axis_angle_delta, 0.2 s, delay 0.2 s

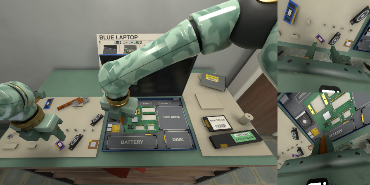R 386 57 101, -1 0 -100, -31 -95 0, 16. L 332 296 82, 0 0 -100, -5 -100 0, 47. Base. Head -1 47. Camera 151 -1 507, 68 -1 -73, -1 -100 0

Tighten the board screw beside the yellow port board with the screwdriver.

right position: -0.1 0.0 -0.2; rotation: 0.01 0.00 -1.00 12.0; gripper: 1.0
left position: 0.1 0.0 0.0
base: 0.0 0.0 0.0
head: -0.1 0.1
